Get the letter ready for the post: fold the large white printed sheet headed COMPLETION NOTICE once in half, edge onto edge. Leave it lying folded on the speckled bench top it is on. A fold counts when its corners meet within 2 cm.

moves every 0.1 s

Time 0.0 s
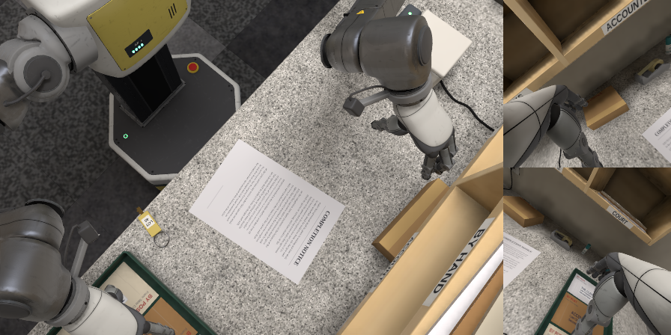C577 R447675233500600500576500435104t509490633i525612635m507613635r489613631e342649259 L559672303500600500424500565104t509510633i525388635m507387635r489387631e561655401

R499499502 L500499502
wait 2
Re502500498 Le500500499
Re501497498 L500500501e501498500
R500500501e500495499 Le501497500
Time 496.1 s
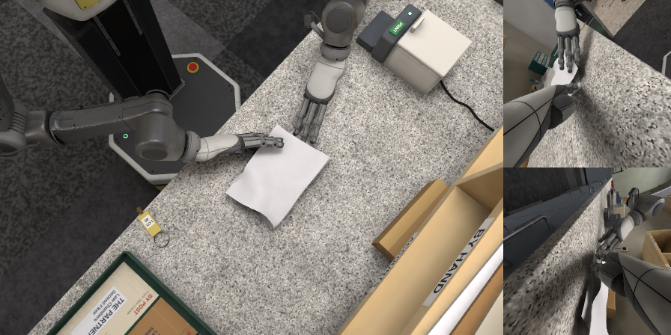C577 R486732304545570444579499562040t530604601i529655604m505666610r481656605e361704321 L536736350528595489551495586040t530395601i528344603m505335610r481344605e565625429

R488497509502500501500 L499502500i501504504
R492494506504500503500e499499498
R496484503508500506500e508499485 Li502504505
R498474501512500509500 Li502504505
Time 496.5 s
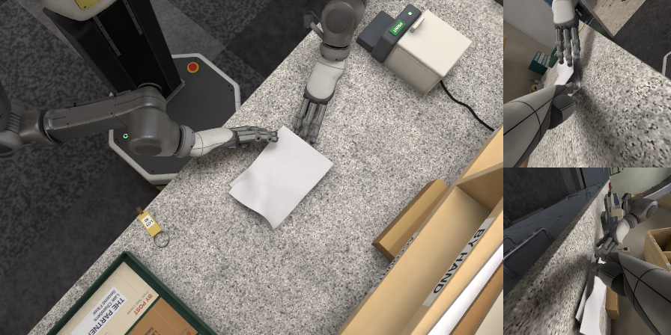C577 R483727307541576450579499562040t530604601i529655604m505666610r481656605e359704320 L536736350528595489551495586039t530395601i528344603m505335610r481344605e565625429

R501475498511498511500
R505482494508496512500 L500502500
R511487488505494513500 Li503505505
R517490483504493513500
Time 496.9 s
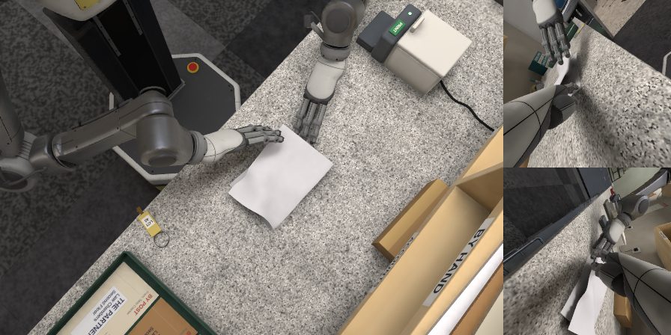C577 R485721305531586459575505566040t530604601i529655604m505666610r481656605e371701303 L536736350528595488551496586039t530395601i528344604m505335610r481344605e565625430

R519492481503493514500
R517493483503493513500 Li503505506
R511498488502494510500
R506504494501496506500
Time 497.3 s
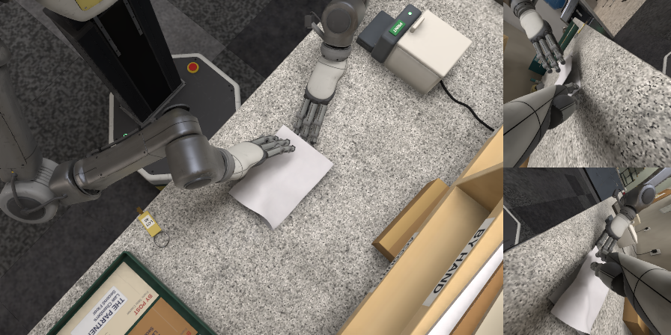C577 R492720298517592465565516574040t530604601i529655604m505666610r481656605e387694287 L536736350528595488551496586040t530395601i529344604m505335610r481344605e565625430

R502513498501498503500 Li502506506
R501520500e500505508
R500522500
R500519501 Li502506507
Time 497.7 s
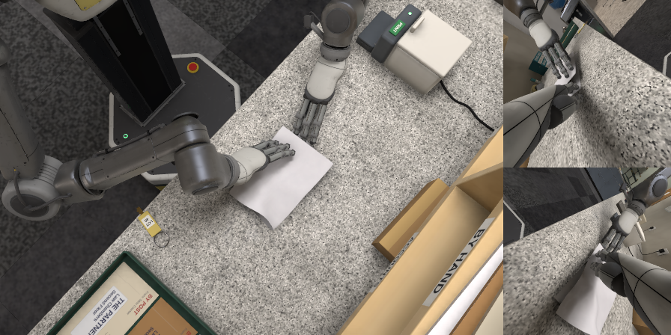C577 R493728297516593466564516575040t530604601i529655604m505666610r481656605e387695289 L536736350528595488550496586039t530395601i529345604m505335610r481344605e565625430

R499514501
R499509500
R499505500
Li502506506
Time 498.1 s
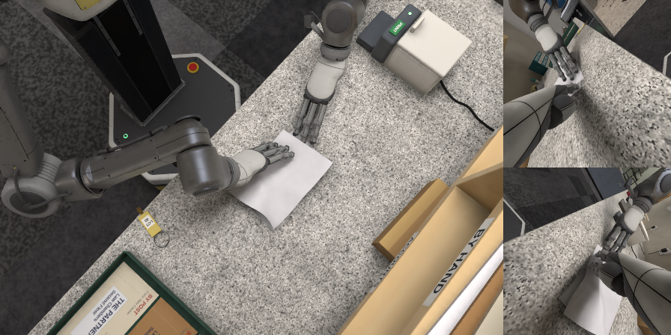C577 R493732298516593466564516575040t530604601i529655604m505666610r481656605e386696290 L536736350528595488551496586039t530395601i529345604m505335610r481344605e565625430

hold
Li502506506
hold
hold
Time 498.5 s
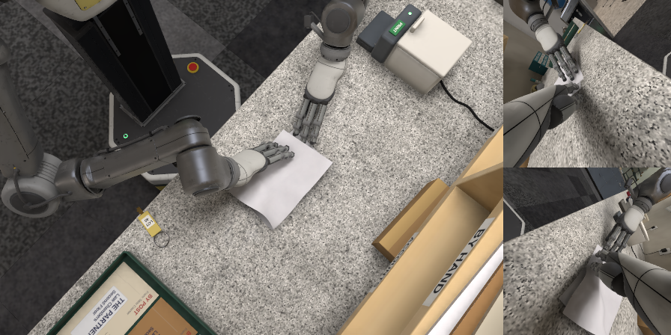C577 R493732298516593466564516575040t530604601i529655604m505666610r481656605e386696290 L536736350528595488551496586039t530395601i529345604m505335610r481344605e565625430

Li502506507
R500500499500501500500
R502501498500502500500
R504501497500503500500
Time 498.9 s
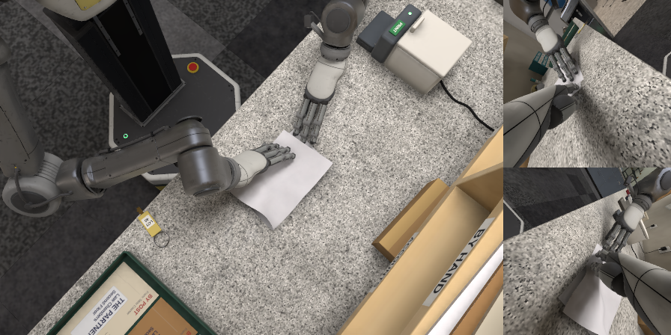C577 R494732297516593466566516574040t530604601i529655604m505666610r481656605e387696290 L536736350528595488551496586039t530395601i529345604m505335610r481344605e565625430

R506500496500504500500 Li502506506
R509499494499505500500
R510499493499504500500
R507499496500502500500
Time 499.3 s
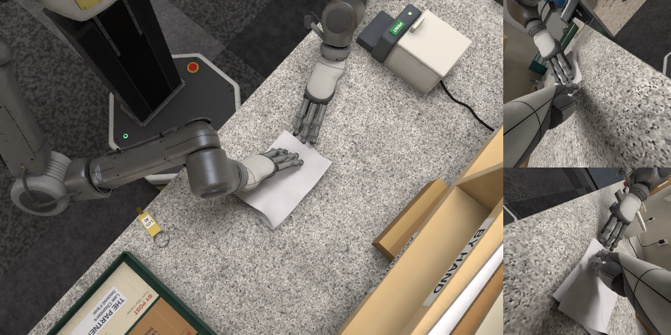C577 R497732294513592464570517570040t530604601i529655604m505666610r481656605e390697291 L536736350528595488551496586039t530395601i529345604m505335610r481344605e565625430

hold
Li502507507
hold
hold
hold
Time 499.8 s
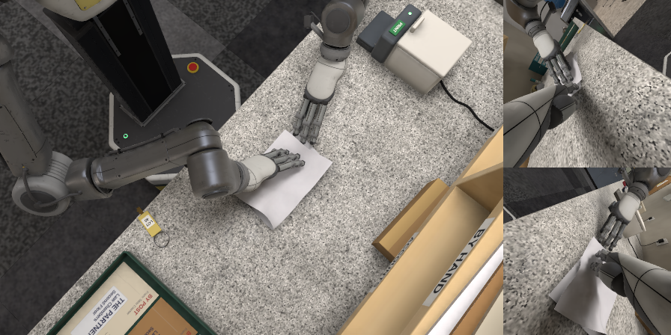C577 R498732294513593464570517569040t530604601i529655604m505666610r481656605e391697291 L536736350528595488551496586039t530395601i529345604m505335610r481344605e565625430

R498496501500496500500
R495492503500492500500
R489494508
R484498512500498500500
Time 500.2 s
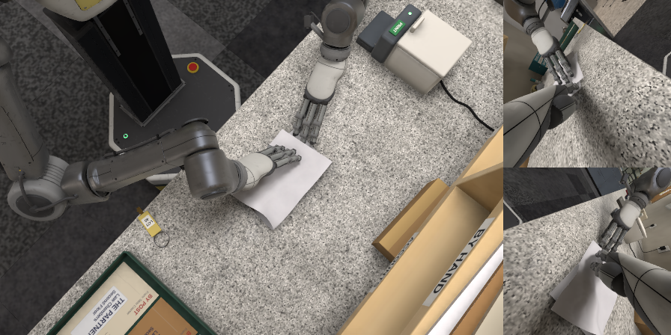C577 R496730296516592465565517574040t530604601i529655604m505666610r481656605e389695289 L536736350528595488551496586039t530395601i529345604m505335610r481344605e565625430

R488505510 Li502507508
R495509505
R501507500500501500500
R504503497500502500500
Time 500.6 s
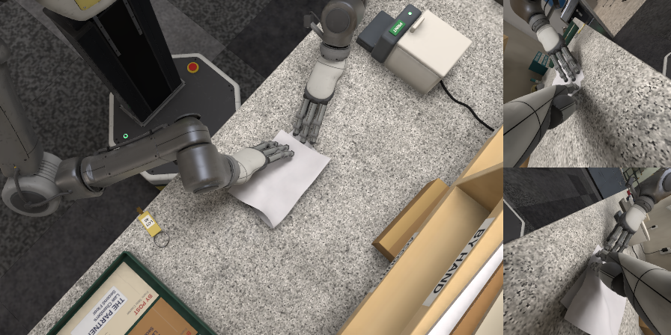C577 R493733298516592465565516574040t530604601i529655604m505666610r481656605e386696291 L536736350528595488551496586039t530395601i529345605m505335610r481344605e565625430

R506501495500502500500
R506500495500503500500i500499502
R506500494499503500500 Li503507507
R506500495499503500500m499499501
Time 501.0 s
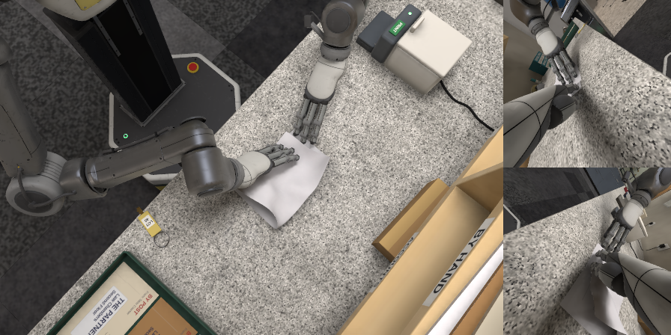C577 R496733297515593466567516572041t530605601i529656603m505666610r481656605e388696291 L536736350528595488551496586039t530395601i528345605m505335610r481344605e565625430

R504500496
Ri499498503m499499500 Li503506506
Rm500499500
hold
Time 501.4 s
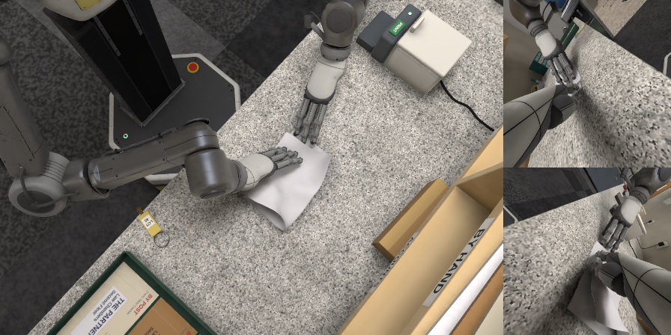C577 R497733296515593465568516571040t530605601i529656604m504665610r481656605e389696291 L536736350528595488550496586039t530395601i528346605m505335610r481344605e565625430

R499500500499501501500
Ri499498502m500501500
Ri499498502
hold
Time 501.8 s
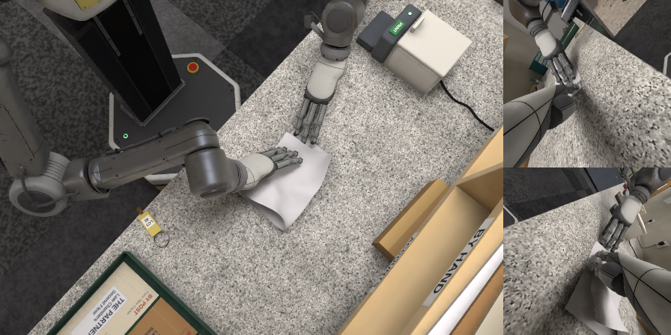C577 R497733296514593465569516571040t530605601i529656604m504666610r481656605e390696291 L536736350528595488550496586039t530395601i528345605m505335610r481344605e564625430

Ri499497503 Li504506506
hold
hold
Ri500497503 Li504505506
R498500501499499500500
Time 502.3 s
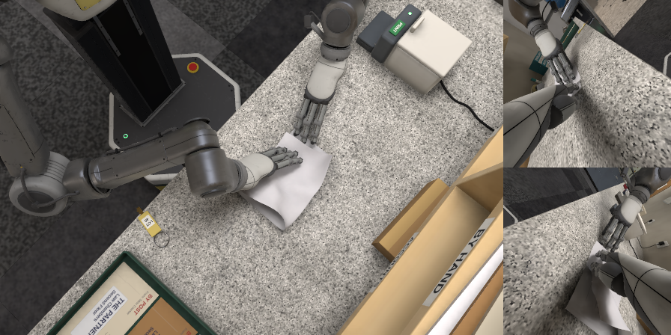C577 R497733296514593465569516571040t530604601i528655604m504666610r481656605e390696291 L536736350528595488550496586039t530395601i529345605m505335610r481344605e565625430

R494500503499497500500e498501501
R491499506500496500500 Li504504505
R491496506500496501500 Li504504504
R492493505i502499502 Li503505505
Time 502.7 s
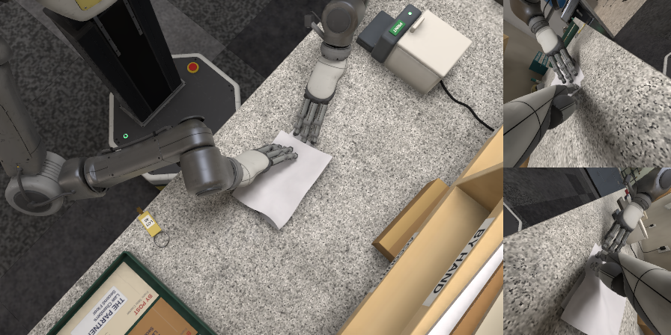C577 R494732298516593466565516574039t530604601i528653606m504666610r481656605e387697291 L536736350528595488550496586039t530395601i529344604m505335610r481344605e565625430

R494488504499499500500i501501500 Li503506506
R495484503i500502498 Li503506505
R494480502 Li503506506
R493477500
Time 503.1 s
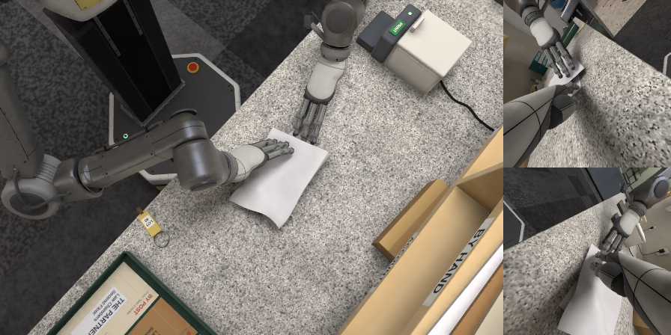C577 R492726299516592465565517574040t530604601i529654605m504666610r481656605e386696289 L536736350528595488550496586039t530395601i529345604m505335610r481344605e565625430

R493472499 Li503507507
R494473499
R496483499
Li503507507
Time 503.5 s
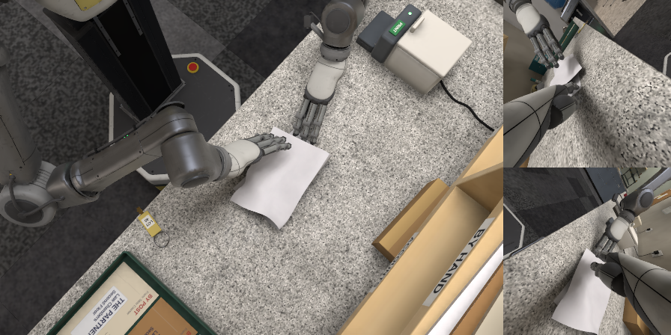C577 R490716298517592465565517575040t530604601i529655605m504666610r481656605e387693285 L536736349528595488550496586039t530395601i529345604m505335610r481344605e565625429

Li503506507
hold
Li503507508
Li503507507
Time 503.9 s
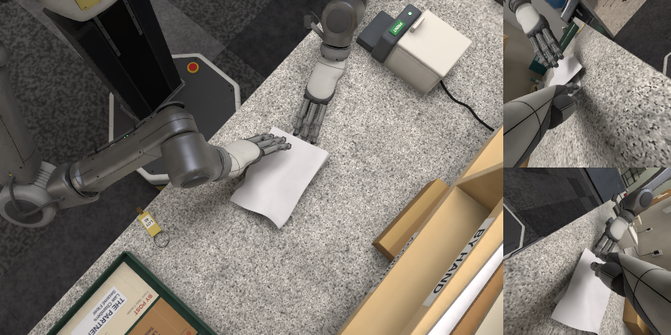C577 R490716298516592465565517574040t530604601i529655605m504666610r481656605e387693285 L536736350528595488550496586039t530395601i529345604m505335610r481344605e565625430

hold
L499500501
L500497501
L500495501
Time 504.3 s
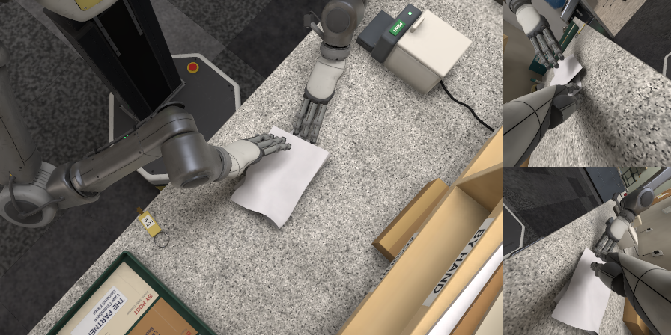C577 R490716298516592465565517574040t530604601i529655605m504666610r481656605e387693285 L536735350528595489550495586038t530395601i530347606m505335610r481344605e565624429

L500494501i502505505
L499495501i500503503
Li500500501
Li498496497
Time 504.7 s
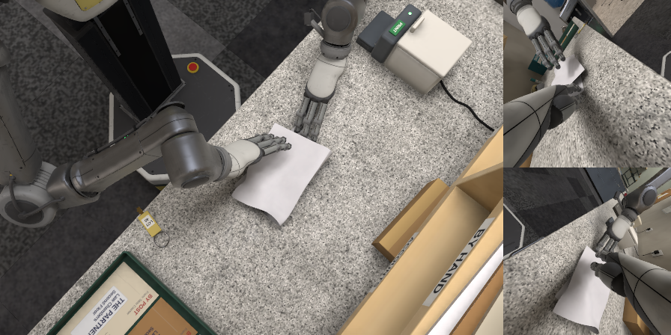C577 R490716298516592465565517574040t530604601i529655605m504666610r481656605e387693285 L536734350529595490550494586037t530395601i531350610m505335610r481344605e565621428

Li498495495
hold
Li499498497
hold
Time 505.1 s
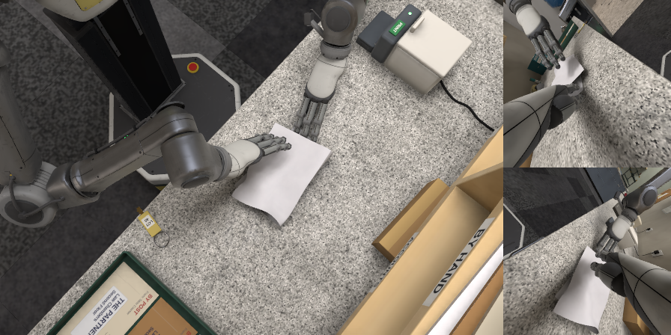C577 R490716298516592465565517574040t530604601i529655605m504666610r481656605e387693285 L536734350529595490550494586039t530395601i529346605m505335610r481344605e565621427

L499500499
hold
L499499500
hold
hold
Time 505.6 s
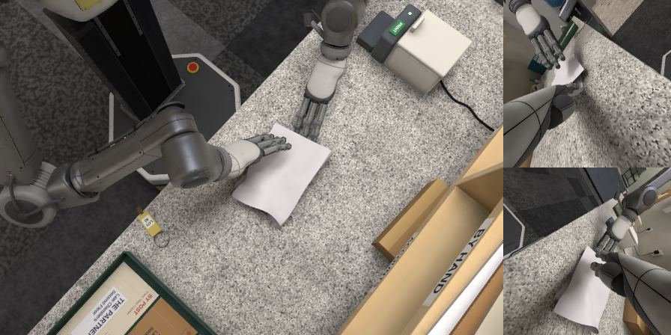C577 R490716298516592465565517574040t530604601i529655605m504666610r481656605e387693285 L536734350529595490550493586039t530395601i529345604m505335610r481344605e565621427

L503497504
L508495509
L514493514
L518493517
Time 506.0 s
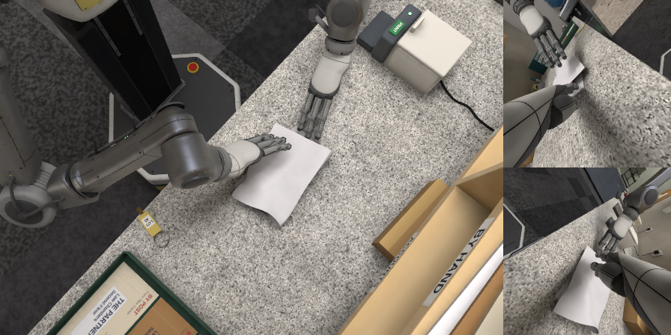C577 R490716298516592465565517574040t530604601i529655605m504666610r481656605e387693285 L539732353529595490551494586039t530395601i529345604m505335610r481344605e565620432

L516492511500504501500
L512491501499508502500
L511490492499511503500
L514488487499512503500
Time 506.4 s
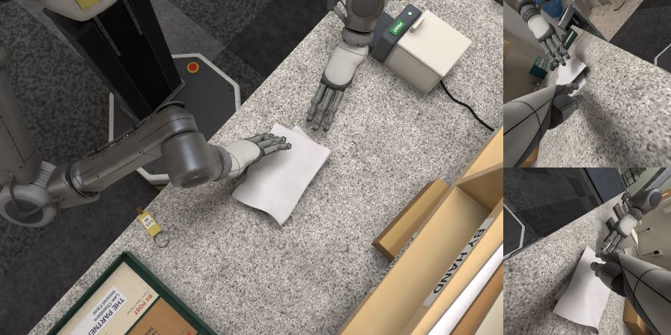C577 R490716298516592465565517574040t530604601i529655605m504666610r481656605e387693285 L546729354526596486559496581039t530395601i529345604m505335610r481344605e564620440

L518485482498513504500
L520484477498513504500
L521483471498513504500
L521482468498512503500
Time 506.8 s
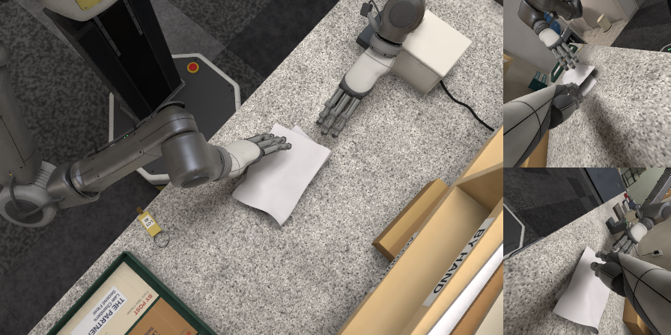C577 R490716298516592465565517574040t530604601i529655605m504666610r481656605e387693285 L554723345517596479574502567039t530395601i529345604m505335610r481344605e564623438

L513488479499507502500
L504495492
hold
hold
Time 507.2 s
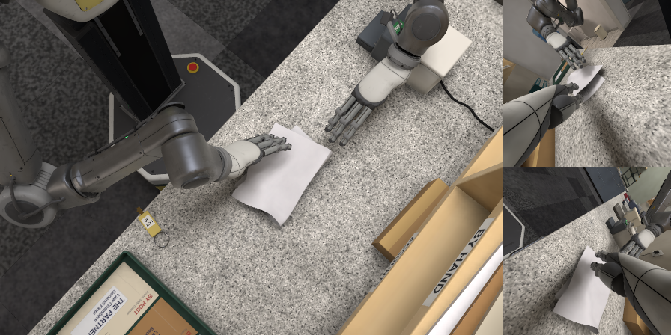C577 R490716298516592465565517574040t530604601i529655605m504666610r481656605e387693285 L558720339513597478578504563039t530395601i529345604m505335610r481344605e565623434

L499499501
hold
Re500492490
Re498476469
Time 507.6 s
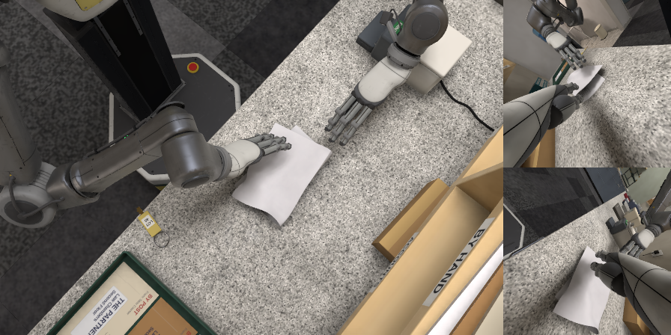C577 R490716298516592465565517574040t530604601i529655605m504666610r481656605e387692284 L558720339513597478578504563039t530395601i529345604m505335610r481344605e565623434

R499499501e499461454
Re501454451
Re505451455
Re508450460
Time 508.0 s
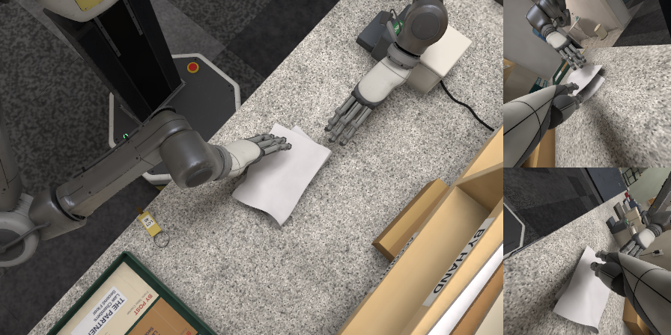C577 R490716298516592464565518574040t530604601i529655605m504666610r481656605e387675265 L558720339514597478578504563039t530395601i529345604m505335610r481344605e565623434

Re511449465
Re514450469
Re517451474
Re519453478
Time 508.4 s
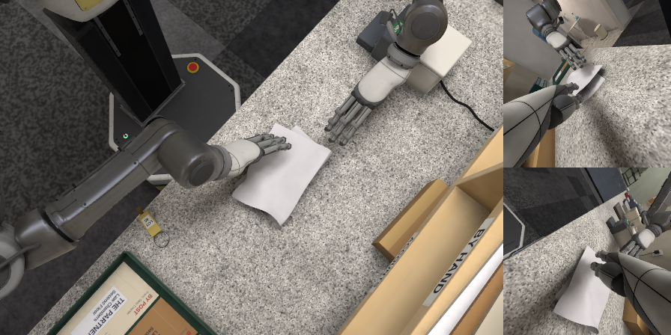C577 R490716298516592464565517574040t530604601i529655605m504666610r481656605e393654252 L558720339514597478578504563039t530395601i529345604m505335610r481344605e565623434

Re520454482
Re523456486
Re523458489
R498499503503503497500e508480495
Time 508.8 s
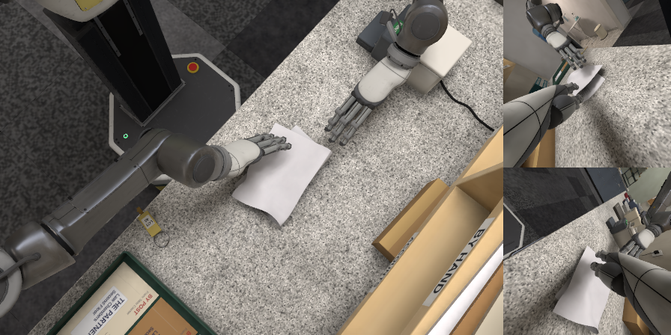C577 R490716298516592465565517574040t530604601i529655605m504666610r481656605e401637246 L558720339514597478578504563039t530395601i529345604m505335610r481344605e565623434

R496497506506508492500
R494496509507512489500
R494496509507513488500
R495497509507513488500
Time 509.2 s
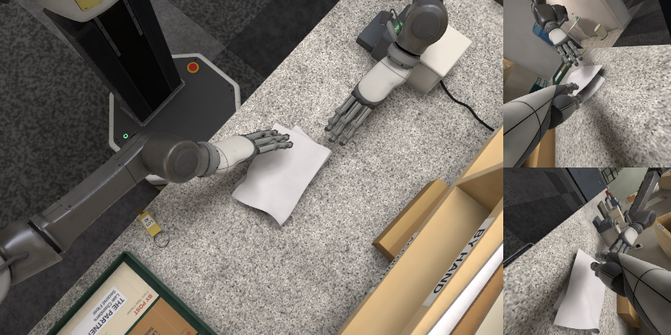C577 R489715302524593470576501564040t530604601i529655605m504666610r481656605e391645249 L557720339514596478578504563039t530395601i529345604m505335610r481344605e565623434

R496497509507513488500
R496497510507513487500
R495497510506513487500
R495497510506513488500
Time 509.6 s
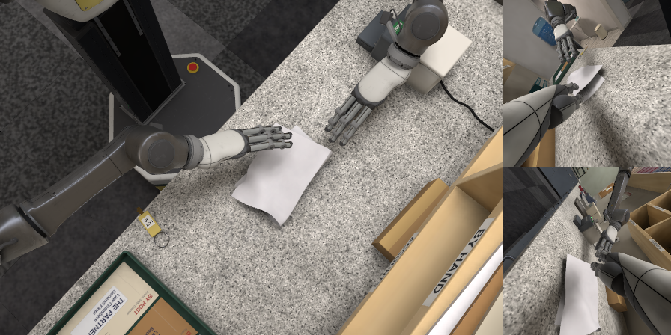C577 R488714306534591475586481548040t530604601i529655605m504666610r481656605e377661257 L558720339513597478578504563039t530395601i529345604m505335610r481344605e565623434

R495497509506513488500
R496497509507513487500
R496497509507513487500
R495497509506513488500e475535542
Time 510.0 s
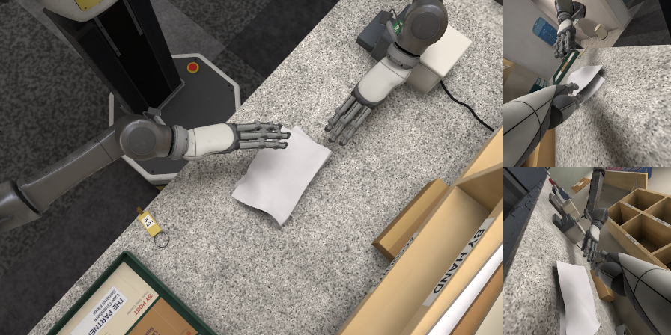C577 R487712309545586477588462529040t530604601i529655605m504666610r481656605e365677271 L557720339514597478578504563039t530395601i529345604m505335610r481344605e565623434

R495497510506513488500e477534546
R496497510506514488500e478534552
R495498509506514488500e479532557
R495498509506514488500e481529560
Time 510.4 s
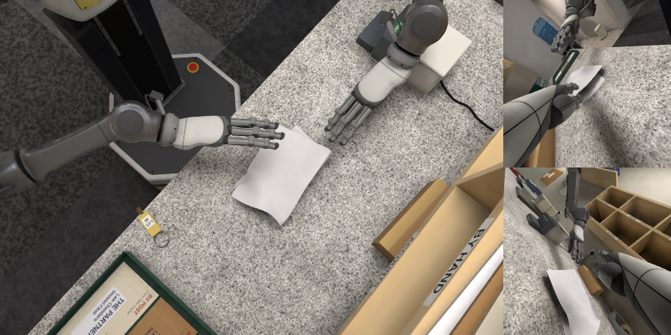C577 R485711313555580476584446508040t530604601i529655605m504666610r481656605e356690292 L558720339514597478578504563039t530395601i529345604m505335610r481344605e565623434

R495498509507513488500
R496497509507513487500
R496498509506514488500
R496498510506514488500
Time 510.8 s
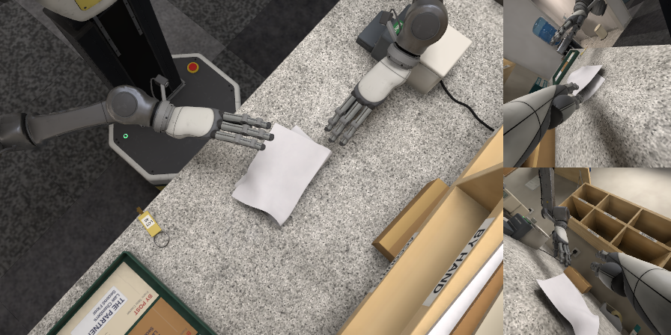C577 R484709317563573473572432486040t530604601i529655605m504666610r481656605e349699320 L558720339514597478578504563039t530395601i529345604m505335610r481344605e565624434

R496498510507513488500e496509566
R496499507505509492500e499504543
hold
R499500499500501499500
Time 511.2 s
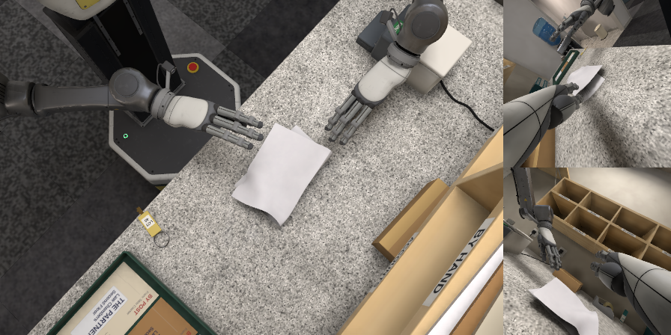C577 R483709320567567469561426473040t530604601i529655605m504666610r481656605e347702339 L558720339514596477578504563039t530395601i529345604m505335610r481344605e565624434

hold
hold
hold
Rt499495505i499497503m500497503r500500501
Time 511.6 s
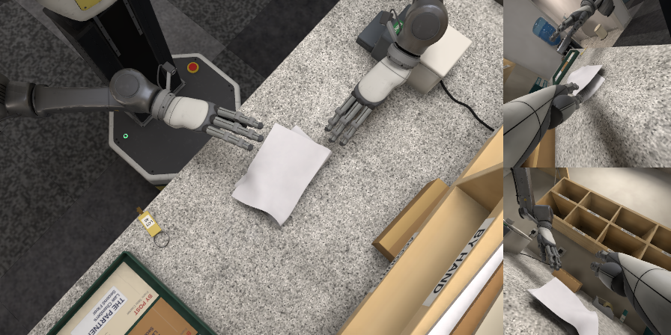C577 R483709320567567469561426473040t530604601i529655605m504666610r481656605e348702339 L558720339514597478578504563039t530395601i529345604m505335610r481344605e565624434

Rt493471524i495491510m499470520r500486513
Rt486435535i491477520m500414519r503437525
Rt482403525i490468523m502393477r507398496
Rt486417508i494469518m503425450r508412451
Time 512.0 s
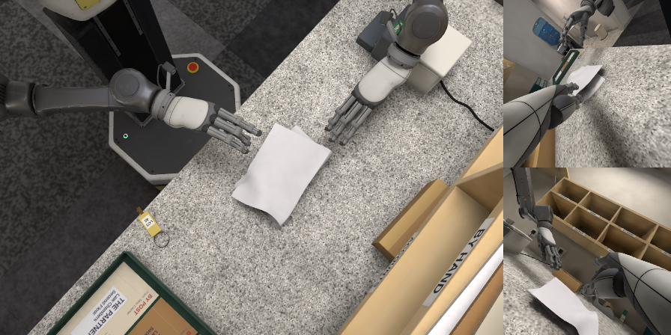C577 R483709320567567469561426473046t517541637i519632625m504575626r486586627e348702339 L558720339514597478578504563039t530395601i529345604m505335610r481344605e565624434

R498499500i497481509m502472459r503457444
Rt497480496i499492503
Rm500499493
Rt500499500
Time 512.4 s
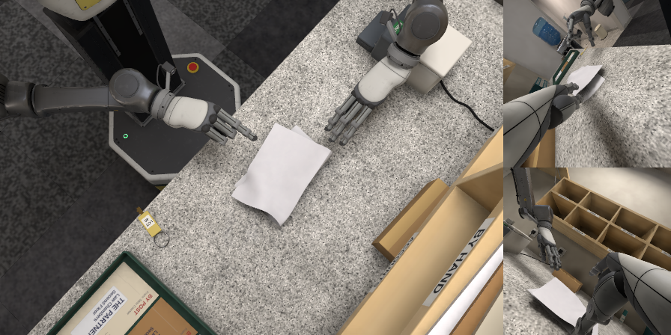C577 R483709320567567469561426473073t509491633i516612634m506547583r489543572e347702339 L558720339514597478578504563039t530395601i529345604m505335610r481344605e565624434

R499501500t501504500i500496501
R499503500t501507500i500493501
R499505499t502510501i500491501
R499505499i500490500
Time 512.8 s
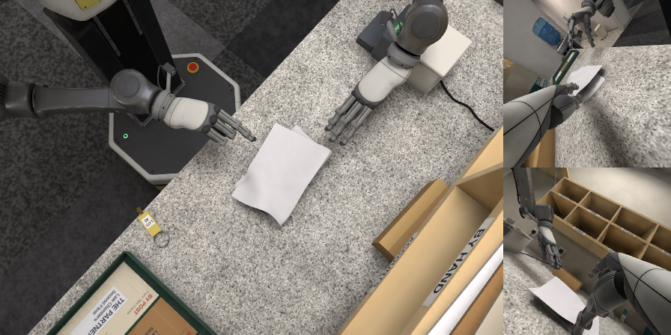C577 R483710320567567469561426473062t510498635i517604636m506548580r489543572e347702339 L558720339514597478578504563039t530395601i529345604m505335610r481344605e565624434

R499505499t501503499i500490500
R499505499501500500500t501502499i500490500
R499505499t501506499i500490500
R499505499t502509500i500490500
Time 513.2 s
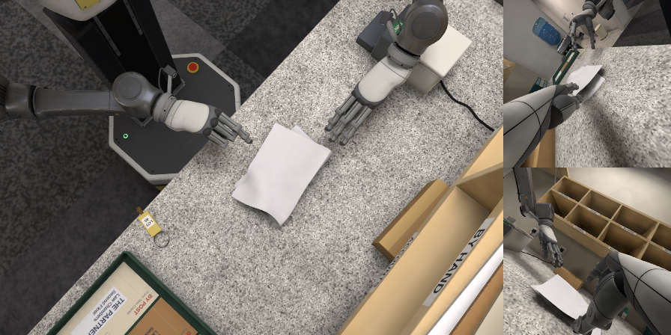C577 R484712319567567469561426472048t511505634i517591636m506548580r489543572e347702338 L558720339514597478578504563039t530395601i529345604m505335610r481344605e565624434

R499505500t502509500i500490500
R500505500t502509500i500490500
R500505499t502509500i500495500
R499505499t502509500i500495500
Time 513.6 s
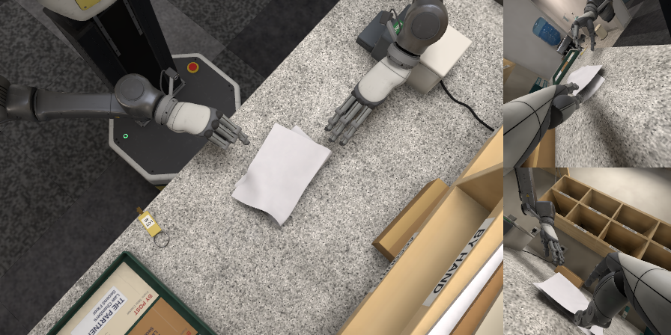C577 R484714319567567469561426472033t513515634i517580636m506547580r489543572e348702337 L558720339514597478578504563039t530395601i529345604m505335610r481344605e565624434

R499505499t501508500
R499505500t500499500i500497500
R499504500t500503499i500492498m500500498r500501498
Rt500501500i499499500m500499500r500501500
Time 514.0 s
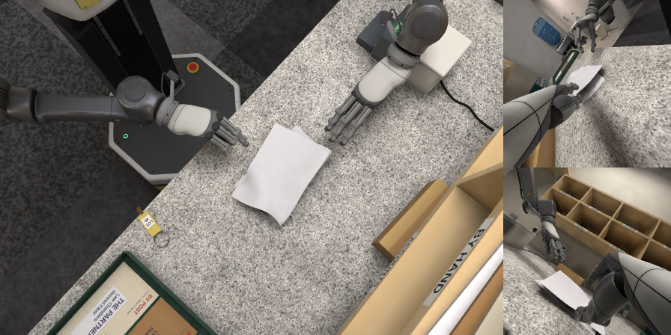C577 R484717319567567469561426472023t514521634i517575635m506547579r489543571e348702336 L558720339514597478578504563039t530395601i529345604m505335610r481344605e565624434

Rt500501500m500500501
Rt500503500i500498500m500500501r500499500
Rt500502500i500501500r500499500
R503503501
R509509502501500501500t500501500
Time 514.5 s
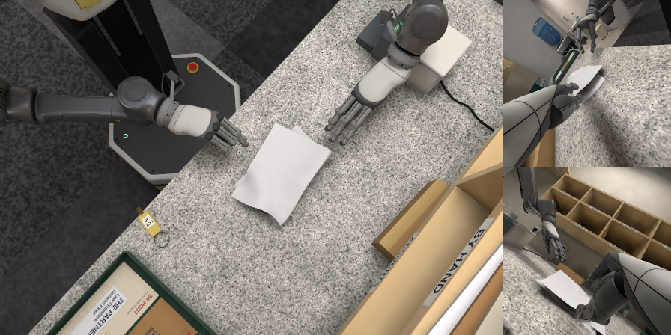C577 R485718319567567469561426472020t514525634i517575635m506547580r489543571e349702336 L558720339514597478578504563039t530395601i529345604m505335610r481344605e565624434

R513512502501500502500
R514512501501500502500
R513510501501500502500
R512507500501500502500
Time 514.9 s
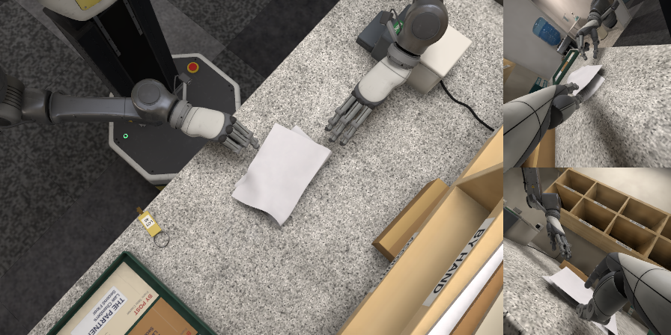C577 R490722319566569470563428471020t514525634i517576635m506547580r489543571e355705338 L558720339514597478578504563039t530395601i529345604m505335610r481344605e565624434

R511505499501500502500
R510503498501500502500
R510502497
R510501497
